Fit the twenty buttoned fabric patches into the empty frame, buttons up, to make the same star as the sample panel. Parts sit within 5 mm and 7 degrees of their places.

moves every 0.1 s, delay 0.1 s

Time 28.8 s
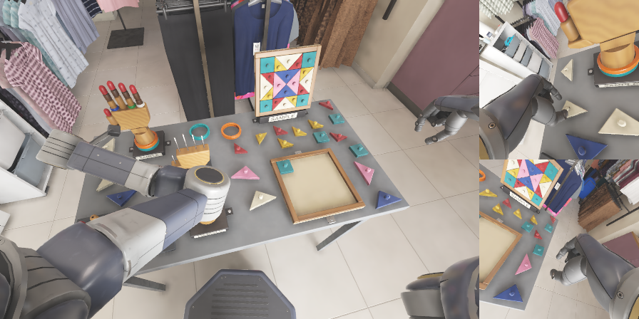C555 R618599335500600500486500599014t515526625i516567626m506544574r490540566l479540559e627549232 L391640334500600500572500431014t515473624i515433625m506457575r490460566l479461560e481601293 E502555

L496511498
L499503499
hold
hold
L500506499
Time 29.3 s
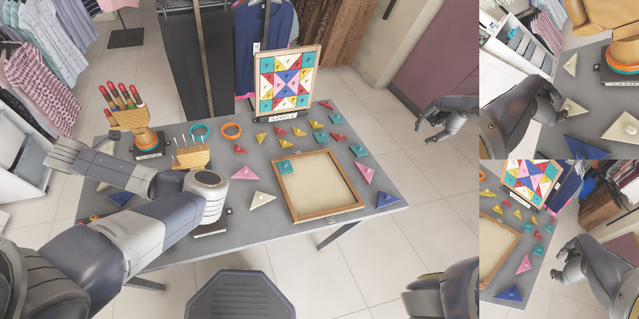C555 R618599335500600500486500599014t515526625i516567626m506544574r490540566l479540559e626549232 L390642333500600500575500434014t515473624i515433625m506457575r490460566l479461560e480601293 E502555

L500513498
L500514499
L500511499t500495500i500505500
L499507499
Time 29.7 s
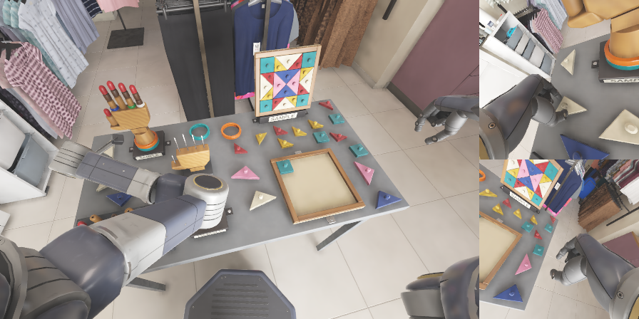C555 R618599335500600500486500599014t515526625i516567626m506544574r490540566l479540559e626549232 L390647333500600500575500434014t515473624i515433626m506457575r490460566l479461560e481604290 E502555

Lt500495500i501506500
Lt500496500i501506500
Lt500496500i501506500
Lt500501500i501507500
